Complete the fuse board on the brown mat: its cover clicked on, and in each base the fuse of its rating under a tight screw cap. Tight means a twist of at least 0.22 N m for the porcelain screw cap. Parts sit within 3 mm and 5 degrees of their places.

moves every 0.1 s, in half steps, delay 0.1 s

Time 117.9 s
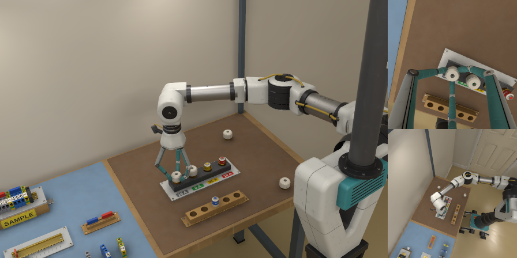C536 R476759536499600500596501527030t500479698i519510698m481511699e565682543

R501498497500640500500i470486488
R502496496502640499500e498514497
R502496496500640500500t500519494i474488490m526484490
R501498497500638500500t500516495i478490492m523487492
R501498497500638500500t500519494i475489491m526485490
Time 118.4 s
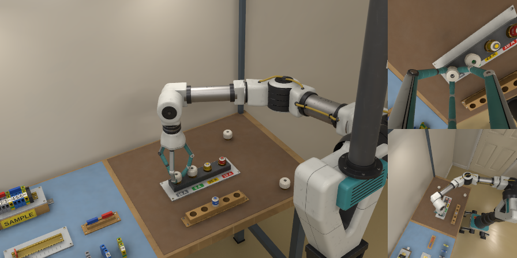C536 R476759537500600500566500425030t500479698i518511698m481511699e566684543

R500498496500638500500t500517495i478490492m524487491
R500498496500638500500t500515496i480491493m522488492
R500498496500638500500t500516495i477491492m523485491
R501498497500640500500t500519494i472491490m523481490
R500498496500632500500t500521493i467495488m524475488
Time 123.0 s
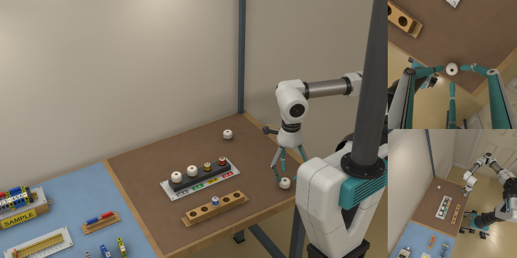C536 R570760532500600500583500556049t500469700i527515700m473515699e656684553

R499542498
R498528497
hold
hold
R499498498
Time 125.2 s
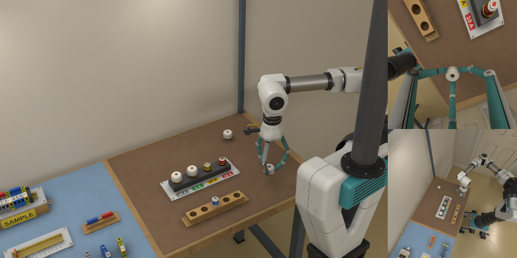C536 R552755541500600499527501596030t500479698i518511698m481511699e639682558

R402464543501370502500e417478514
R401468545501370502500
R399472547501370502500
R393478548501372502500
R393486548501378502500
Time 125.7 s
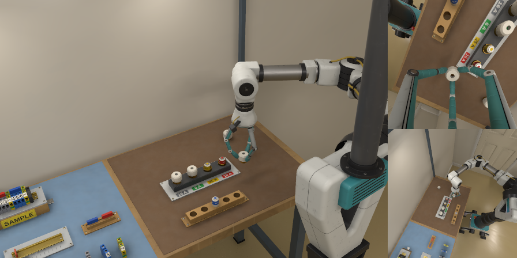C536 R533749550500600499445501583030t500479698i518511698m481511699e623679561

R406500542503404501500
R428514531503434501500
R458516517503466501500
hold
R496500500501496502500
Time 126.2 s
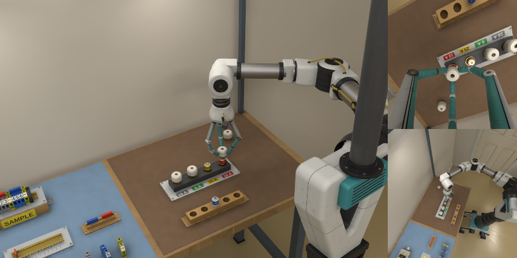C536 R517750558501600500409501541030t500479698i518511698m481511699e606678560

Ri477487492m524487491
hold
R501498497
hold
hold
R501506494502500499500
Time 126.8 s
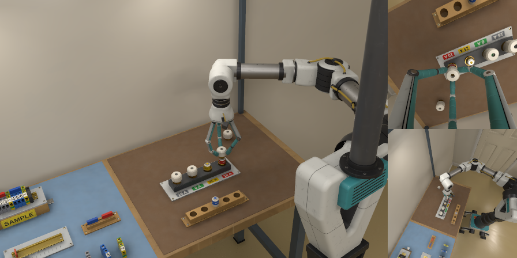C536 R517750559500600500409500540030t500480698i519511699m482512699e606678560

R501514494503500498500
R500522493
R500524496
R500524496
R501524497502502499500
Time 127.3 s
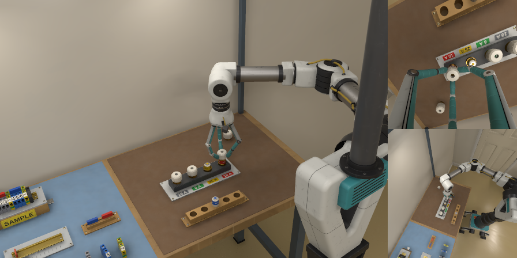C536 R517754558501600501409500540030t500480698i519511699m482512699e605680559

R501516497502508499500
R501508497500522500500
R500502496500560500500
R501502497500602500500
R499502498500632500500i476488491m523485491
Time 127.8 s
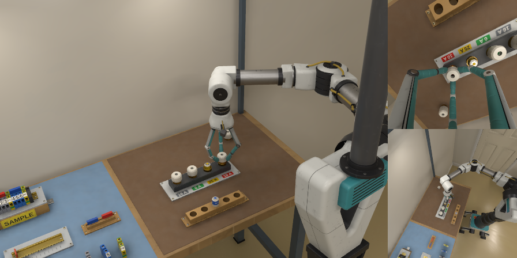C536 R517757558501600501415500552030t500480698i519511699m482512699e605681559

R499502498500644500500
R501502497500646500500
R501502497500648500500
R501502497500648500500
R501502497499648498500
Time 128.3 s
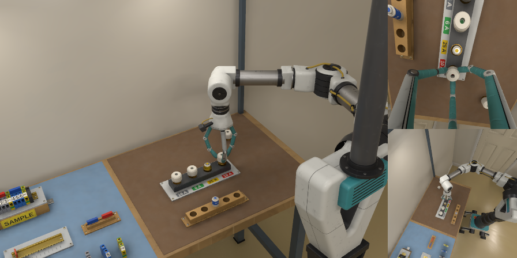C536 R517757558501600500498500600030t500480698i519511699m482512699e605683559

R501502497499648498500
R502502496499648498500
R502502496500648500500
R502502496500646500500
R502500496500646500500e507506500
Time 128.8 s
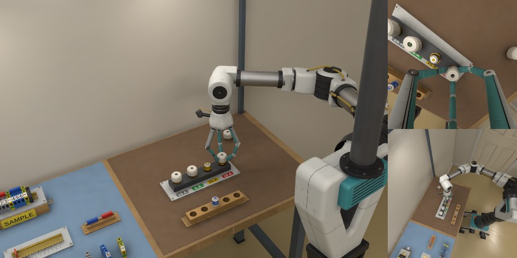C536 R517757558500600498587501549030t500480698i519511699m482512698e605686559

R502500496499646498500
R502500496499648498500i475489491m522485491
R502500496499648498500
R502500496500648500500
R501500494500648500500
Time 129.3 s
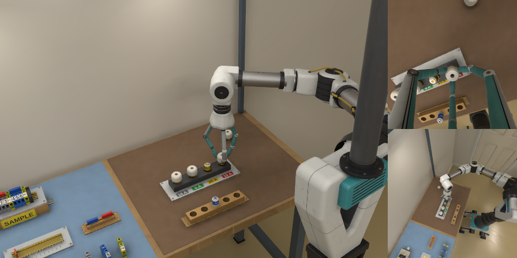C536 R517757558499600498585500447030t500479698i519511699m482511699e607687559

R501500494500648500500
R501500494500646500500
R501500494500646500500
R501500494500646500500
R500500496500646500500
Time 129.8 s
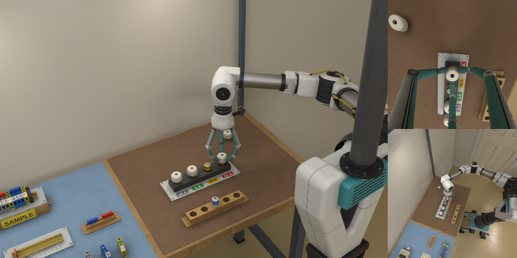C536 R517757558498600501493500400030t500479698i518511698m481511699e607690558

R500500496500646500500
R500500496500646500500t500516495m524487490
R500500496500640500500
R500498496500600500500
hold
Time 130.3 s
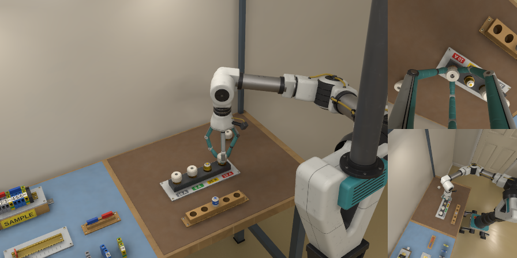C536 R517757558499600502409500458030t500479698i518511698m481511699e606693557

R500498496500518500500
hold
hold
Ri478487491m525487490
R501498497500498500500t500508498i489493496m513493496
R499498498500496500500t500501500i500500501m500500501
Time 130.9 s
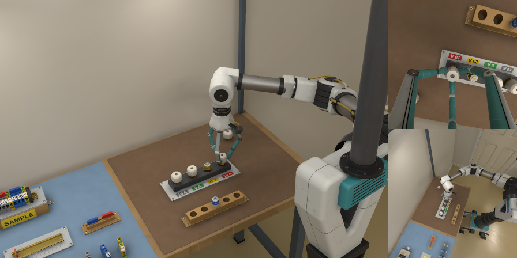C536 R517757558500600502402500480030t500480698i518511698m481511699e606694557

R499498498500470500500t500499500i501501500m499500500
R497500499497424499500t500498500i501501500m499501500
R497500499497382499500t500498499i502501499m499501499
R497498499499360498500t500499500
R499496498499352498500
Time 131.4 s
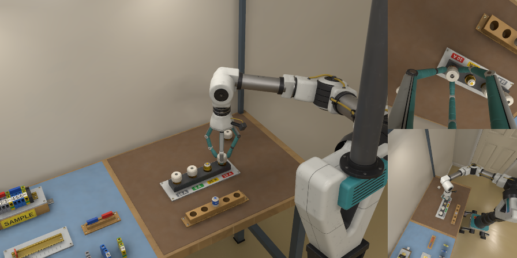C536 R517758558500600501415500447036t500476698i520513699m478512699e606693557

R499496498499350498500
R499498498500350500500
R499496498500350500500
R501496497500350500500
R501498497500350500500
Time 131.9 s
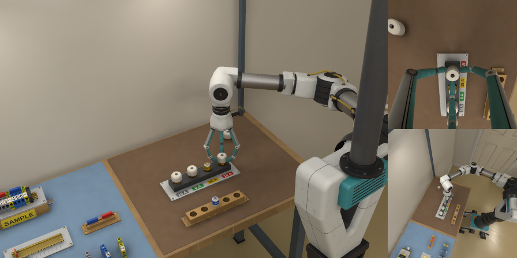C536 R517758558500600500508500400037t500476699i521514698m478513699e606690558

R501498497500350500500t500499500i501500500
R501498497501350502500i501500501
R501496497501350502500t500499500
R501498497500350500500t500498501i501500501m499501501
R499498498500350500500i501500501
